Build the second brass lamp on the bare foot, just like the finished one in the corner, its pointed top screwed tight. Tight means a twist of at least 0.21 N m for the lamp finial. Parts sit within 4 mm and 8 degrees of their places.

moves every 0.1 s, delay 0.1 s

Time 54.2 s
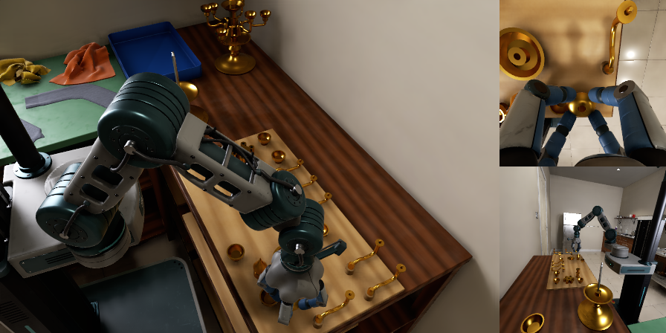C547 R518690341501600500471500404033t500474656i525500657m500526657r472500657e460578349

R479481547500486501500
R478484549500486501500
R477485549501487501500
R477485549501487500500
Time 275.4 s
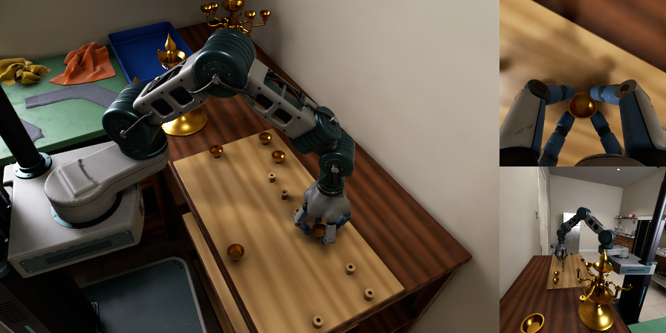C547 R543704389500600500512500401039t500472657i528500657m500530657r470500657e488594402

R494482505t500524488i468500482m500465481
R487476510500499500500r534500481
R477473519500498500500t500526486i465500478m500462477r537500477
R468474527500498500500t500528484i461500474m500458473r541500473
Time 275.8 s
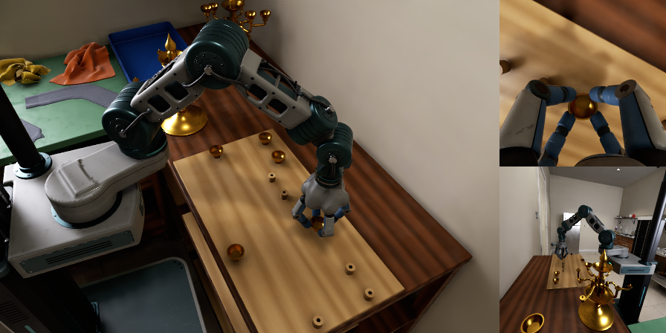C547 R538694393501600500513500401036t500474657i526500657m500529657r471500657e480587406

R463476533500498501500t500531482i458500470m500454469r545500469
R461478535500497501500
R459480535500497501500i458500471
R458481535500497501500
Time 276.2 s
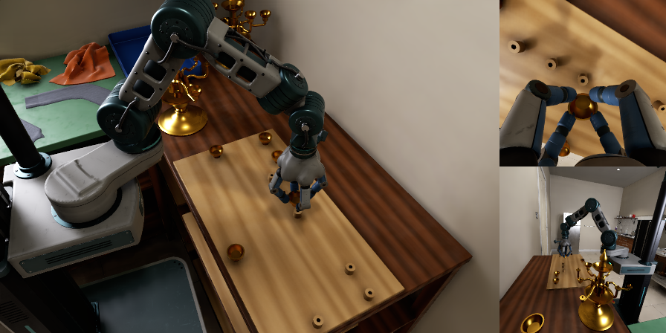C547 R524686405501600500517500401035t500474657i526500656m500528657r472500657e463577416

R459482536500497501500
R459482535500497501500
R459482535500497501500
R459481535500497501500
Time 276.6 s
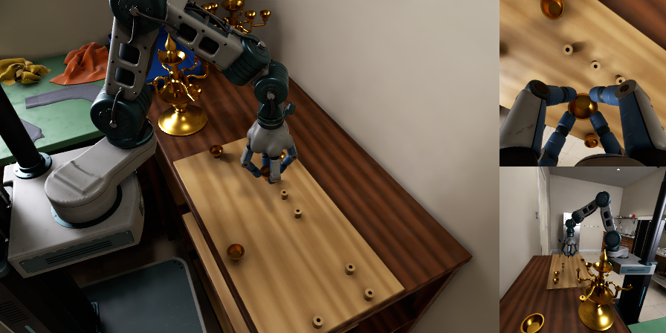C547 R506678421501600500521500402035t500474657i526500656m500528657r472500657e444571424

R459482536500498501500
R459482536500498501500
R459482535500497501500
R459482535500497501500
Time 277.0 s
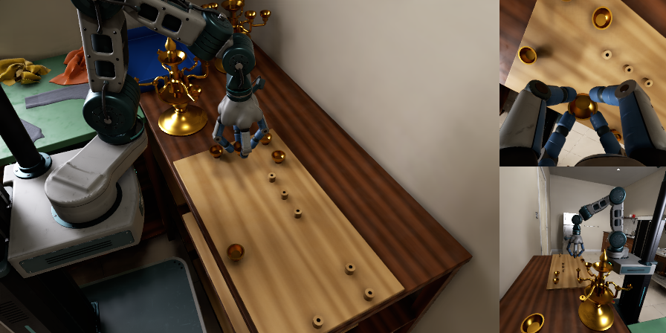C547 R489670436501600500525500403035t500474657i526500657m500528657r472500657e424568429

R459482535500497500500e457499505
R459482536500497500500e460499503
R459481536500497501500e464500499
R460482535501497501500
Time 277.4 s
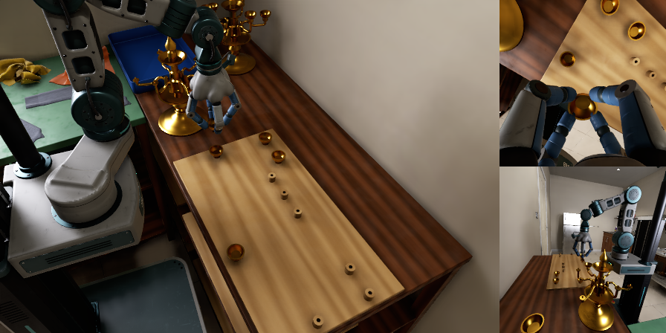C547 R471663451501600500529499404035t500474657i526500657m500528657r472500657e407568430

R460482535501497501500
R459482536500497501500
R460482536500497500500
R460482535500497500500
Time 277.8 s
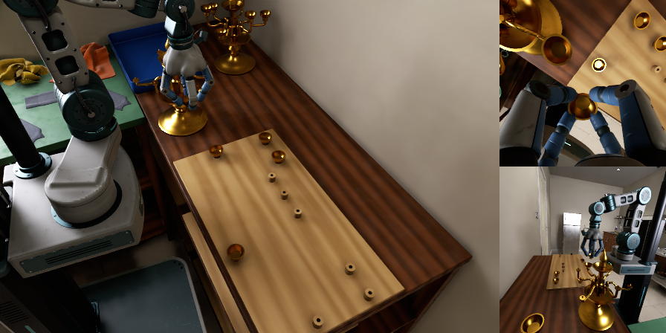C547 R454655466500600500533500406035t500474657i526500657m500528657r472500657e396568427

R460482534500497501500
R462484533501497501500
R468487529
R474490523500498500500
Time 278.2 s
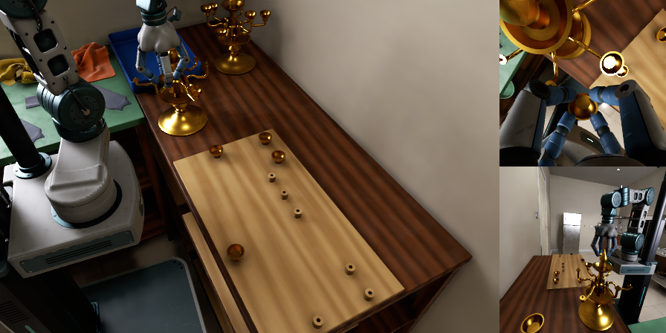C547 R437648480501600500537500407035t500474657i526500657m500528657r472500657e392568426

R483494516
R489497509
R495499504501500501500t500530483i458500470m499455469
hold
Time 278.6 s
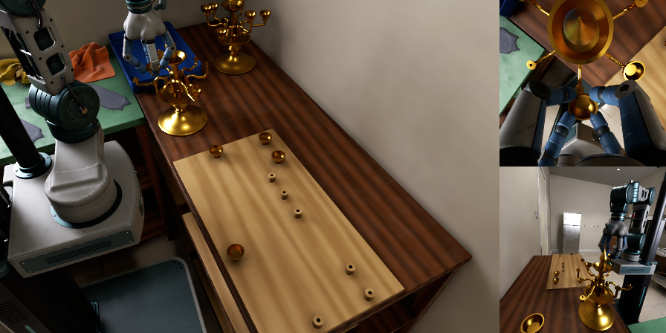C547 R430646486501600500538499407035t500474657i526500657m500528657r472500657e391568427

Rm499455469
Rm499455469
Rm499455469
Rm499455469
R500503500m499455469
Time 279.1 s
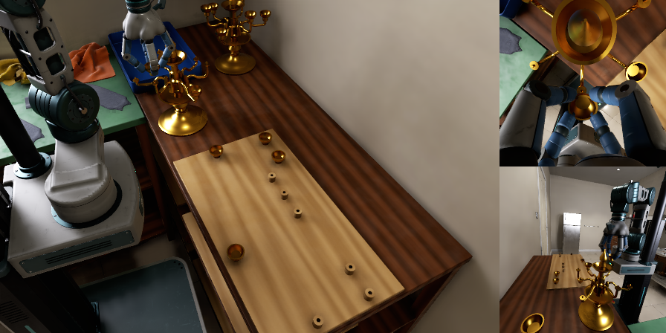C547 R430646487500600500538500407035t500474657i526500656m500528657r472500657e391568427

R500505500m499455469
R500505500m498455469
R499505500m498455469
R499505500m498455469
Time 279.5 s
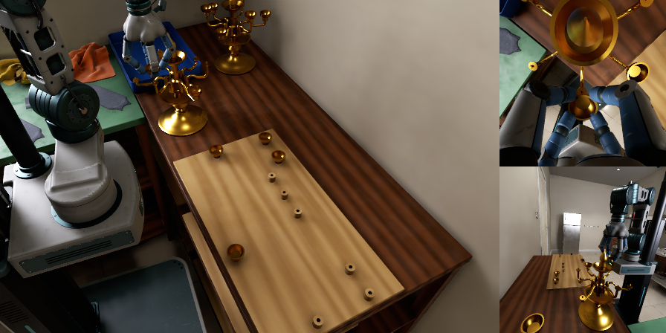C547 R430648487500600500538500407035t500474657i526500656m500528657r472500657e392568427

R500505500m498455469
R500505500m498455469
R500505499m498455469
R499505500501500500500m498455469
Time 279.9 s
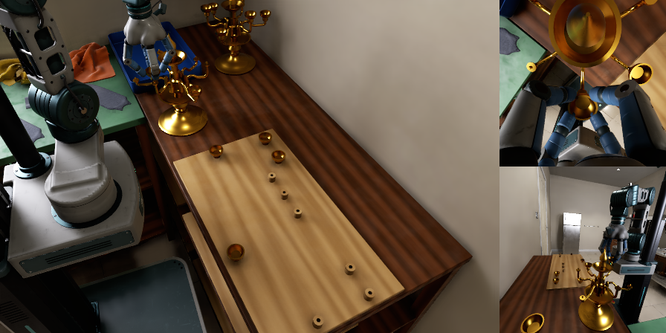C547 R430650487500600500538500407035t500474657i526500656m500528657r472500657e392568428

R500505500m498455469
R500505500m498455469
R500505500m498455469
R500505500m498455469
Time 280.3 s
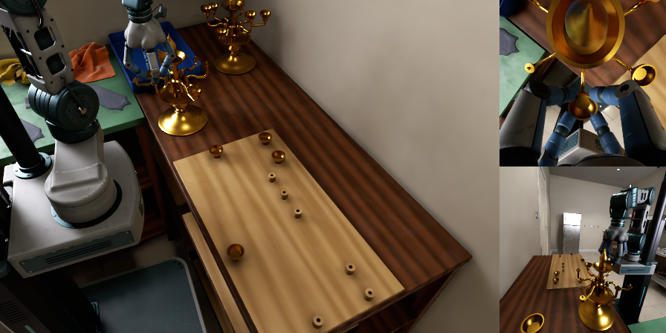C547 R430652487500600501538501407035t500474657i526500656m500528657r472500657e392568428

R500504500m498455469
R500500500t500529484m498455469
Rm498455469
Rm498455469
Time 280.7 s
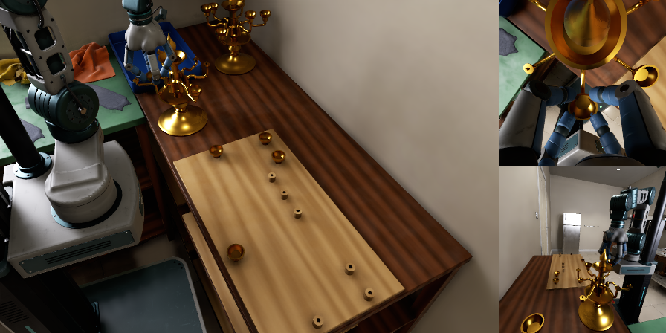C547 R430653487500600501538501407036t500474657i526500657m500529657r472500657e392568428

Rm498455469
Rm498455469
Ri458501470m498455469
Rt500528485i459501472m498457471r543501471
Rt500514494i478500489m499477489r523500489
Rt500499500i501500500m500501500r499500500
Rt500498500i502500500m500502500r498500500
Rt500496500i504500500m500504500r496500500
Rt500490500i509500500m500509500r491500500
Rt500489500i510500500m500510500r490500500
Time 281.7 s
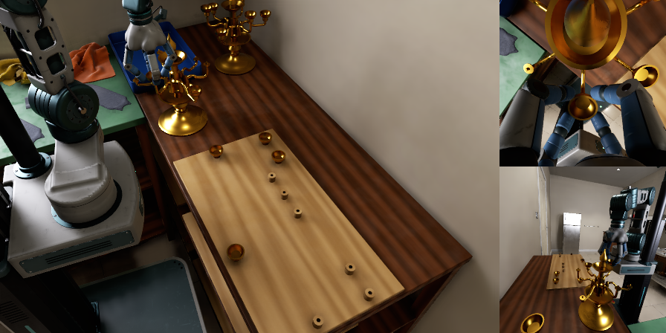C547 R430653487500600501538501407046t500468657i531500657m500533657r467500657e392568428

Rt500493500i507500500m500506500r494500500
Rm500501500r498500500
Rr501500500
hold
R500497500
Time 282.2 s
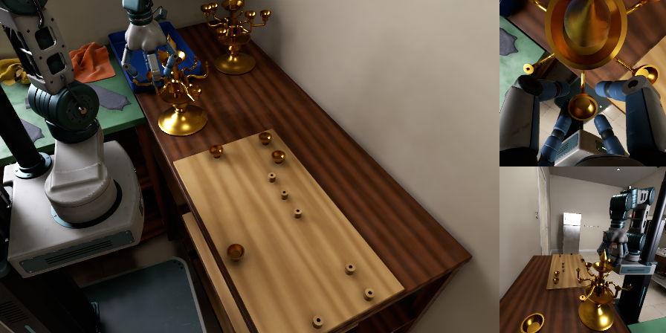C547 R430653487500600501538501407058t500461657i538500657m500538657r461500657e392568428

R500492499
R501485497500501500500
R503479494500503500500
R510481483499506500500
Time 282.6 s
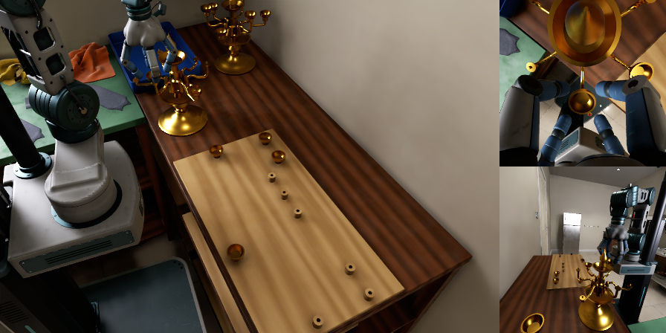C547 R430647486500600502536501407058t500461657i538500657m500538657r462500657e391568426

R518490468499510500500
R522503458500513501500
R523512455500513501500
R524518455499513500500
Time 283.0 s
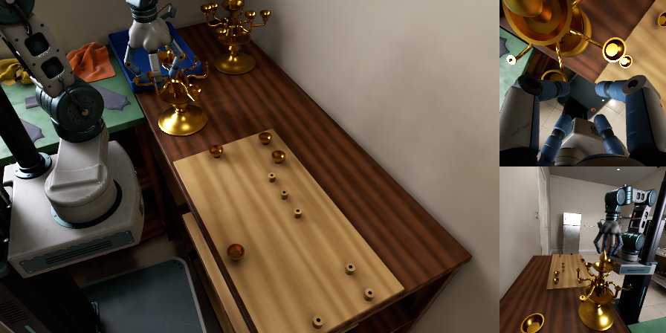C547 R440648468500600502518502402058t500461657i538500657m500538657r462500657e387569421

R524520455499513500500
R524521455499514500500
R524522455499514500500e500500513
R523522456499513499500e506496519
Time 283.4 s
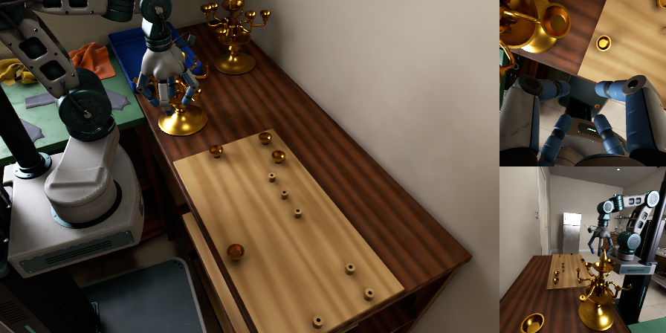C547 R449656451499600502500502400058t500461657i538500657m500538657r462500657e385570423

R523522456499513499500e514494519
R523522455499513500500e523495516
R524523455499513500500e530495510
R524523455498514499500
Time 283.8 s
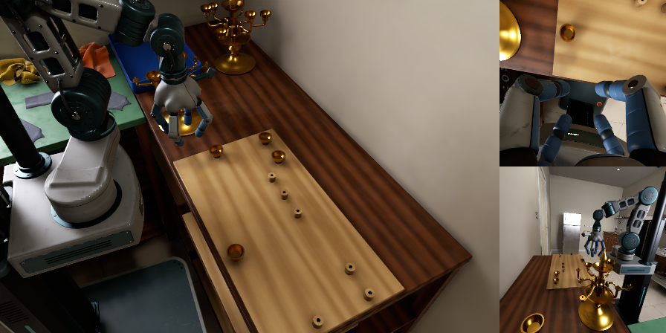C547 R459666432499600502481502402058t500461657i538500657m500538657r462500657e394568430

R523522455498514499500
R525522455499513499500
R525522456499513500500
R524522456499513500500
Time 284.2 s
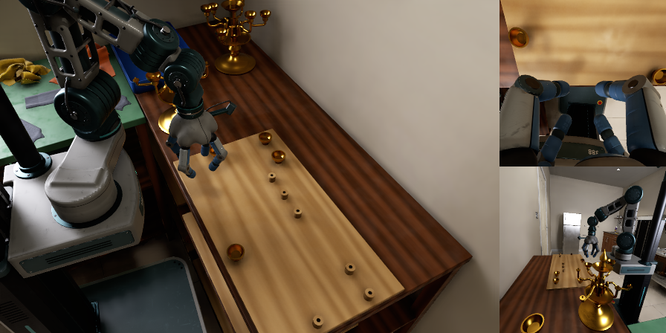C547 R469676411499600501460500409058t500461657i538500657m500538657r462500657e412568429

R524522455499514499500
R524523455499514499500
R523522455499513499500
R524522456499513499500
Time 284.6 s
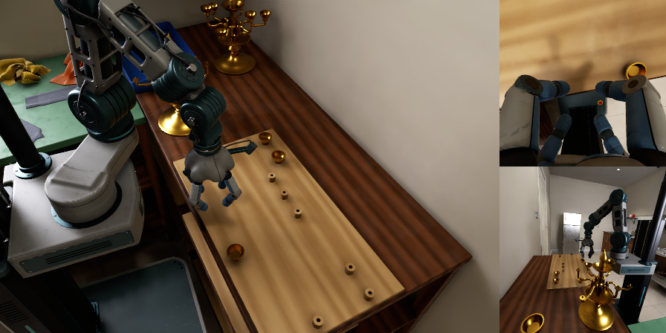C547 R478685394499600501444500417058t500461657i538500657m500538657r462500657e432570420

R524522457499513499500
R521520461500512500500
R518516466500510500500
R514512475499507499500e518511482
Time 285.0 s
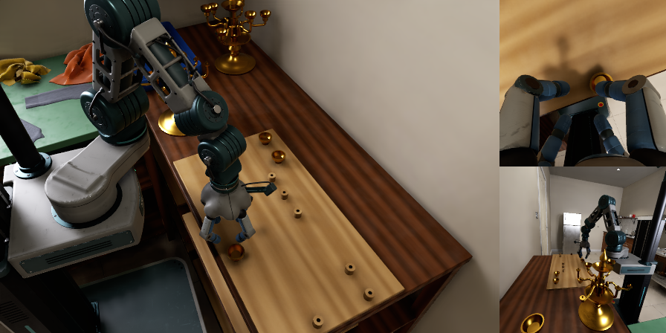C547 R487693378499600501431500428058t500461657i538500657m500538657r462500657e448575407

R510509483e511510488
R505505490499501499500
hold
hold
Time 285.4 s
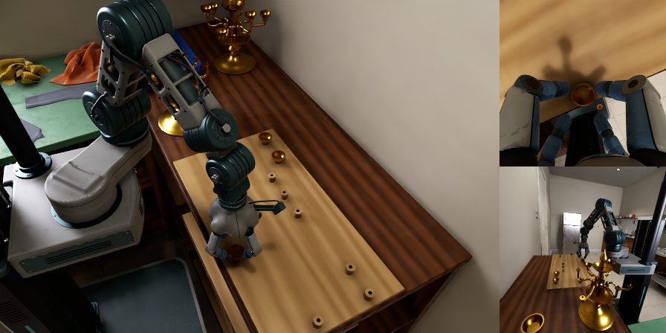C547 R490696372500600500428500430058t500461657i538500657m500538657r462500657e451578403

hold
hold
R500501500
R500505500
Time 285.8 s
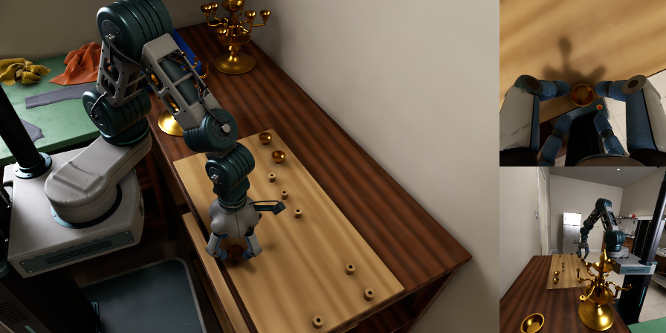C547 R490696373500600500428500430058t500461657i538500657m500538657r462500657e451578404

R500511500
R501516500
R501517500
R500514500
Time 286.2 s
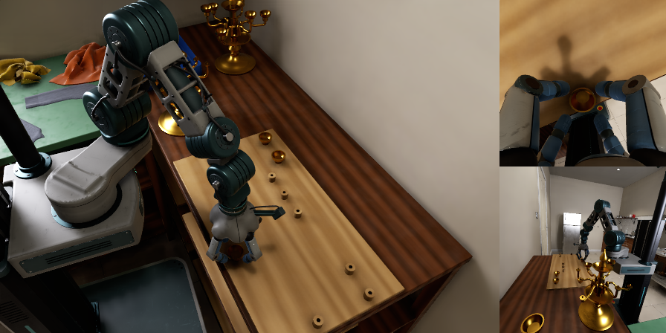C547 R490702373500600500428500430058t500461657i538500657m500538657r462500657e454580401

R500509500
R500504500
hold
hold
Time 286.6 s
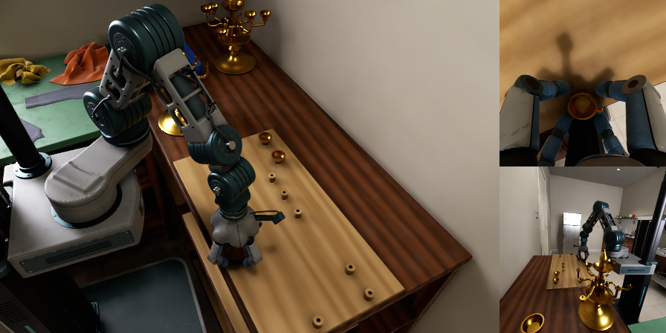C547 R490704373500600500428500430058t500461657i538500657m500538657r462500657e456581400

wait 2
Rt500504500i496500500m500495500r504500500
hold
Rr504500500
Rt500504500i497500500m500495500r504500500
Ri497500500m500495500r504500500
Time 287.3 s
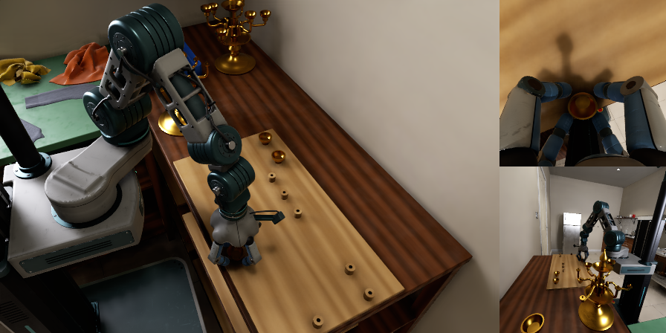C547 R490704373500600500428500430048t500466657i534500657m500533657r466500657e455581400

Rt500504500i497500500r504500500
Rt500504500i497500500m500495500r504500500
Ri497500500m500495500r504500500
Rt500504501i497500501m500501500r499500500
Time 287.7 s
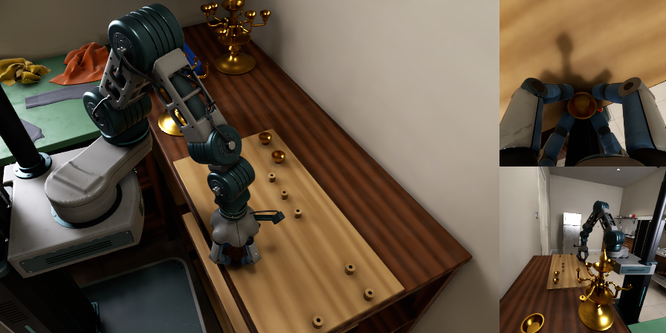C547 R490704373500600500428500430040t500470657i530500657m500529658r470500658e455581400

Rt500499500i501500500m500498499r501500499
Rt500511495i484500493m500480491r519500492
Rt500522488i468500482m500464480r535500481
Rt500523488i467500481m500463479r535500481
Rt500525487i464500479m500461475r537500477
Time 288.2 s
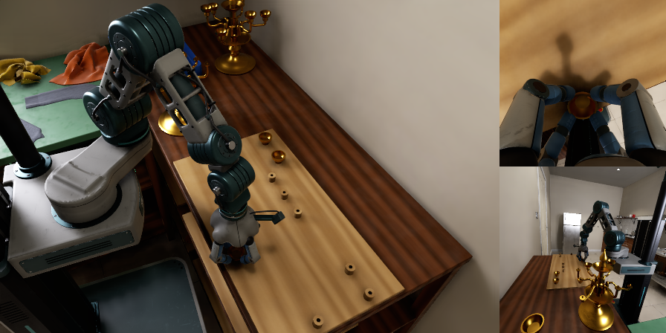C547 R490704373500600500428500430036t500472656i528500656m500527657r472500656e456581400

R500497500t500527485i461500475m500457471r541500473
R500493500t500528484i460500473m500456469r542500471
R499487503500498500500
R498480509500495500500
